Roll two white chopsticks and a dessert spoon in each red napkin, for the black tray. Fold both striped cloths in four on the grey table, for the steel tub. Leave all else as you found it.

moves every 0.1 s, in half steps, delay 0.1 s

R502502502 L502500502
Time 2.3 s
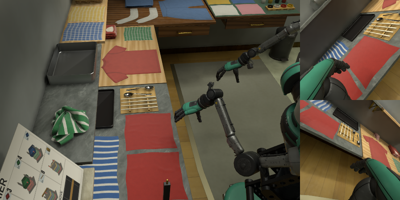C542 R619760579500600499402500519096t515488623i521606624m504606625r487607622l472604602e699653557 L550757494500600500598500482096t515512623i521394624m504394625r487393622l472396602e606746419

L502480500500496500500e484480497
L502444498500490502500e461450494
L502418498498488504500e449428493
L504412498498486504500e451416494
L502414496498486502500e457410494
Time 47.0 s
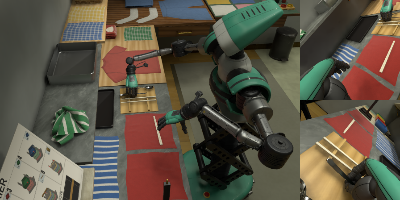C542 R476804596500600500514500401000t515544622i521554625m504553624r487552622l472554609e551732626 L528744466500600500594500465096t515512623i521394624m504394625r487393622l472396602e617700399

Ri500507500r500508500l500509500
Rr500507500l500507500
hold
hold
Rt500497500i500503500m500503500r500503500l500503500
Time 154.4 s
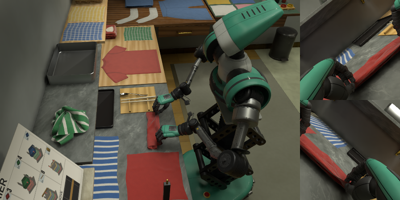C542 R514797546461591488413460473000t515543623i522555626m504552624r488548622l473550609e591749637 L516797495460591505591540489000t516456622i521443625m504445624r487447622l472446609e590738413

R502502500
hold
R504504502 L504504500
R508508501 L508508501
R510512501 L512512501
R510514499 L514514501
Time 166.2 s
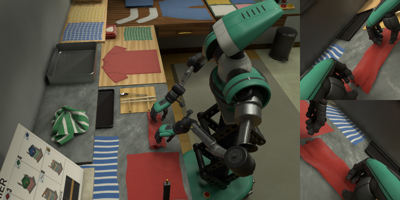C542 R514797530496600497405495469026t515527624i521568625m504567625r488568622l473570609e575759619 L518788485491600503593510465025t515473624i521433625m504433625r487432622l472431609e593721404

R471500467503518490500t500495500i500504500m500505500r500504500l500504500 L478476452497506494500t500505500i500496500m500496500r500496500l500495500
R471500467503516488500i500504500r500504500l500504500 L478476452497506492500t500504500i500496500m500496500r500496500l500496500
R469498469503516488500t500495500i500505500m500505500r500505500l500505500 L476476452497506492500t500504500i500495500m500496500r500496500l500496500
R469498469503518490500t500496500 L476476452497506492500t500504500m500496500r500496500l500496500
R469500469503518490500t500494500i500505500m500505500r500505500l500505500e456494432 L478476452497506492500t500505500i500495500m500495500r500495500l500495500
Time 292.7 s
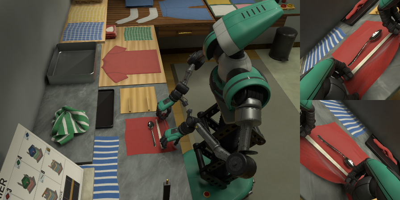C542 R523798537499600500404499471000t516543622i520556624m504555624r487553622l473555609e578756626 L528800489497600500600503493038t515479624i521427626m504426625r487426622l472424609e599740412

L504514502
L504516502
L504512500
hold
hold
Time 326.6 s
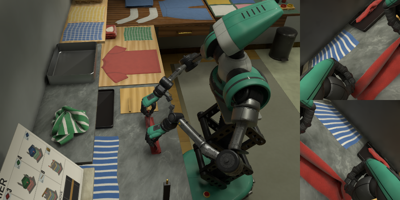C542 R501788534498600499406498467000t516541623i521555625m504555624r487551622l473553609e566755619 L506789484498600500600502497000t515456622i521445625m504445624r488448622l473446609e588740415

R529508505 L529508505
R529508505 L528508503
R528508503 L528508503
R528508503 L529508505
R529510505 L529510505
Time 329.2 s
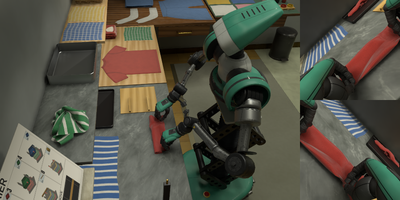C542 R521801537498600499405498468000t516541623i521555625m504555624r487551622l473553609e581757626 L526801488498600500600502497000t515456622i521445625m504445624r488448622l473446609e599742414

R508512501 L508510501
R506508501
R504504500 L504504500
hold
hold
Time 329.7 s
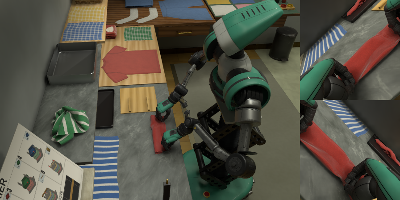C542 R522803537498600499405498468000t516541623i521555625m504555624r487551622l473553609e581757627 L527803488498600500600502497000t515456622i521445625m504445624r488448622l473446609e599743414

hold
R506502501 L506500499t502494498
R508502503t500506498i500496498m500499500r500502500l499502500 L508500501t501498499i500503499m500499500r500498500l500498500
R508502503t500498501i500501500m500503501r500507500l500506500 L508502501t501505502i500499500m500497501r500494500l500494500
R508500503t499493502i500504501m500504501r500508500l499508500 L508502501t500510502i500495500m500495501r500492500
R508500503t499488502i500509501m500508501r500508499l500508500 L510502501t500514503i500491501m500493501r500491500l499490500
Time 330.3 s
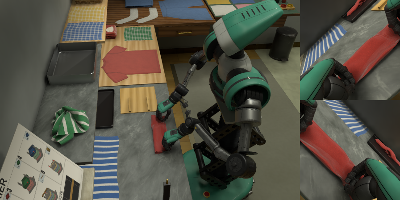C542 R523803538498600499405498468000t516541623i521556625m504556625r487555622l473556609e582757627 L528802488498600500600502497000t515458622i521445625m504443624r488444622l473443609e599743414

R508502501i500508500m500506500r500508500l500507500e488496497 L510502503t500510502r500493500l500493500
R506502501t500494500i500505500l500506500 Lt500505501i500496501r500496500
Ri500501500 Li500499500
Rr500501500
hold
hold
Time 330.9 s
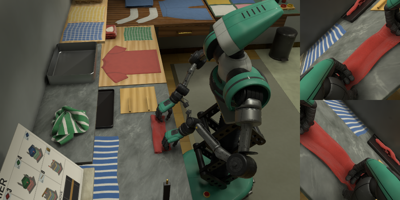C542 R524803538498600499405498468018t515530624i521563626m504563625r487564622l472566609e582756628 L529803489498600500600502497018t515470625i521436625m504437625r488436622l473435609e600743414

hold
R504504500
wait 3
R504490502i500501500m500501500r500501500 L504490500500502500500t500501500i500499500m500498500r500499500l500499500
R506480501500502500500t500498500i500502500m500502500r500502500l500502500 L506480497t500502500i500498500r500498500l500498500
R506474501 L506474497500504500500m500498500l500498500
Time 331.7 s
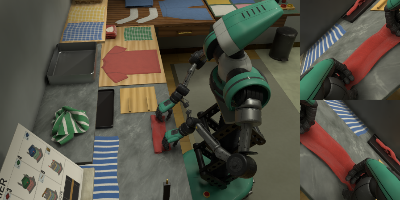C542 R524802538498600499405498468019t515530624i521564626m504564625r487564622l472566609e582755628 L529801489498600500600502496019t515470625i521436625m504436625r487436622l472434609e600742413

R506474499t500498500i500502500m500502500r500502500l500502500 L506476497t500502500m500498500r500498500l500498500
R506476499500502500500 L506476497498504500500t500502500i500499500l500498500e484488495
R506476497t500498500i500502500m500502500r500502500l500502500 L506476495500504500500i500498500m500498500r500498500l500498500
R497480488502504498500t500497500i500503500m500503500r500503500l500503500 L494474480500508498500t500502500i500498500m500498500r500498500l500498500
R486486479502506498500i500502500r500502500l500502500 L483472463500514498500i500498500l500498500
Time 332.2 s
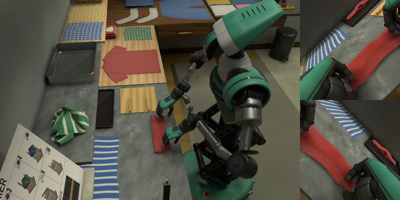C542 R525795538498600499405498469024t515528624i521566626m504566625r487567622l472569609e581755628 L530795488498600500600502493024t515473625i521434625m504434625r487433622l472431609e599738411

R481488472502508498500t500495500i500505500m500505500r500504500l500504500 L476472452500518498500t500503500i500498500m500498500r500498500l500497500
R479488472502508498500t500498500i500502500m500502500r500502500l500502500 L475472450500518500500l500498500
R481488472500508498500t500495500i500506500m500505500r500505500l500506500 L476470452500516500500t500503500i500497500m500497500r500497500l500497500
R481490472500508498500t500498500i500502500m500502500r500502500l500502500 L476472454500516498500
R479500468500508496500t500495500i500505500m500505500r500505500l500505500 L474480458500514500500
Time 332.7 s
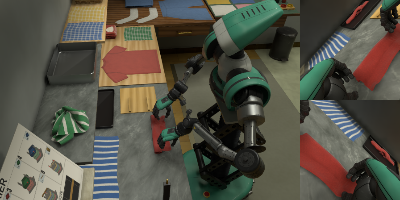C542 R520791530501600500403501476035t515522624i521572626m504572625r487572622l473575609e573760615 L523785475500600500597500478031t515476625i521430625m504430625r487430622l472428609e603721403

R477508464502506496500t501498500i500501500m500502500r500502500l500501500 L474486462500510500500
R474514462502506498500t501496500i500504500m500504500r500504500l500504500 L475492464500508500500
R474512460500506498500t500498500i500501500m500501500r500502500l500502500 L475492466500508500500
R474512460500506498500t500496500i500503500m500503500r500503500l500504500 L475490468500508500500
R477512464500506498500l500502500 L477490470500506502500
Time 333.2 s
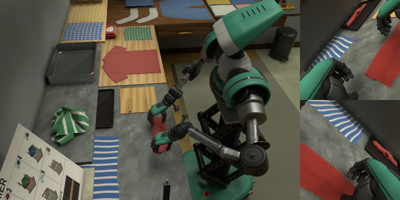C542 R513793522504600501402504482043t515518624i521576626m504576625r487577622l473579609e569763605 L516782466500600500595499469033t514477625i521429625m504429625r487429622l472427609e604717402

R486508479 L486494479
hold
L504502500500500500500
hold
hold
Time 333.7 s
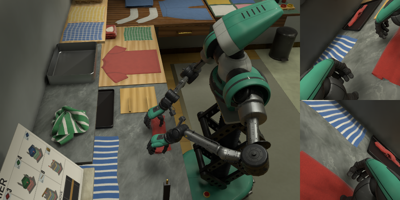C542 R510794517505600500401505484048t515515624i521578626m504578625r487578622l473581609e566763599 L512780462500600500594500466033t514477625i521429625m504429625r487429622l472427609e604715402

R502502500
hold
R502502500
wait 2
R502514498500502500500
R504528498
R506534497500502500500e497500494
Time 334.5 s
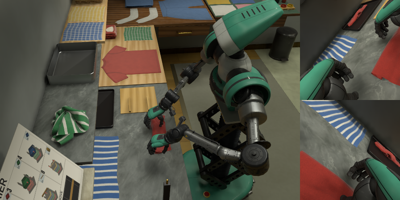C542 R510796516505600500401505485048t515515624i521578626m504578625r487578622l473581609e567764598 L512780462500600500594500466033t514477625i521429625m504429625r487429622l472427609e604716402

R506530497e495498494
R504518500
hold
hold
hold
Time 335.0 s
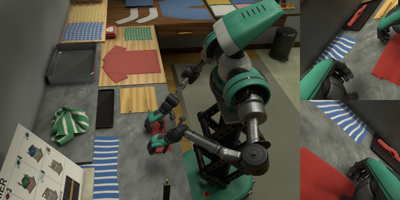C542 R510801516505600500401505486048t515515624i521578626m504578625r487578622l473581609e568764599 L512780462500600500594500466033t514477625i521429625m504429625r487429622l472427609e604715402

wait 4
R502502502
R502508502
R502512500
R504514500
R504512500
R504510502
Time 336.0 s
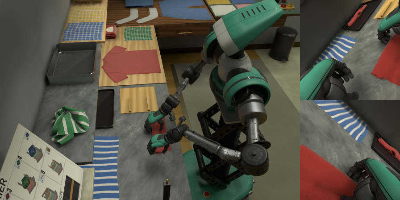C542 R510803516505600500401505486048t515515624i521578626m504578625r487578622l473581609e568764599 L512780462500600500594500466033t514477625i521429625m504429625r487429622l472427609e604716402

hold
R502502500
hold
Rt500502500i500498500m500499500r500499500 L502500500
Rt500507500i500493500m500493500r500493500l500494500
Rt500512500i500488500m500488500r500488500l500489500
Rt500504500i500498500m500499500r500494500l500493500
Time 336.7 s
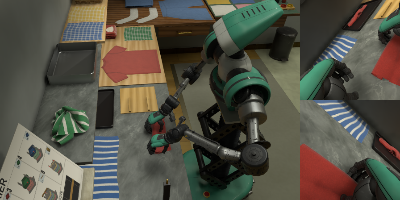C542 R510804516505600500401505486036t515521624i521572626m504572625r487572622l473575610e568764599 L512780462500600500594500466033t514477625i521429625m504429625r487429622l472427609e604716402

Rt501510498i500495499m500498499r500495500l500494500
Rt501516496i499493498m500497499r500495500l500495500
Rt501517496i499490498m500494499
Rt501512497
R502502502t501507498i500495499m500497499r500497500l500497500
